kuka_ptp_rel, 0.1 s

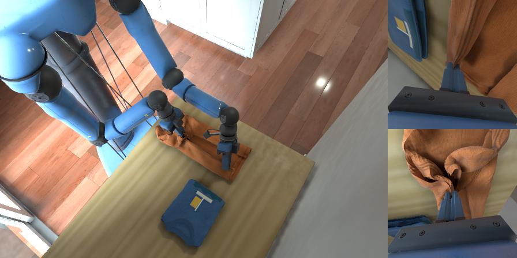R joints -40 1 126 -11 -110 40, 399 1 74, 33 4 -94, 7 99 7, 3. L joints -14 27 78 28 -79 16, 635 -34 42, 26 -55 -79, 7 83 -55, 3. Torso joints 601. Base. Camera 757 -416 1135, -26 38 -89, 87 49 -5

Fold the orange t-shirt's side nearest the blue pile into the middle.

R: PTP_REL {A1 -0.53, A2 0.47, A3 -1.79, A4 0.21, A5 0.55, A6 0.87}
R: GRIP(1.0)
L: PTP_REL {A1 0.72, A2 -0.35, A3 -0.38, A4 1.51, A5 0.63, A6 -0.93}
L: GRIP(0.0)
